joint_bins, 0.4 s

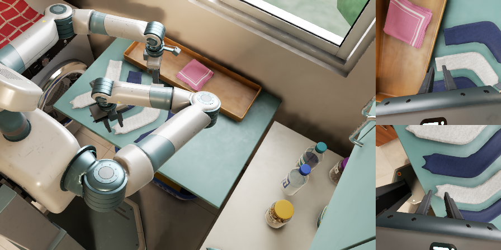R joints 73 14 -95 131 -109 95 -123, 359 1 903, 2 -1 -100, 87 -49 2, 39. L joints 78 12 -86 83 79 -90 6, 630 -14 924, -2 -2 -100, -90 -43 3, 26. Torso joints 762. Base. Camera -98 -544 2205, 42 21 -88, 53 -85 5

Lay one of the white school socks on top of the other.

124 129 124 125 121 126 126 78 121 127 125 123 122 134 127 52 128 128 128 128
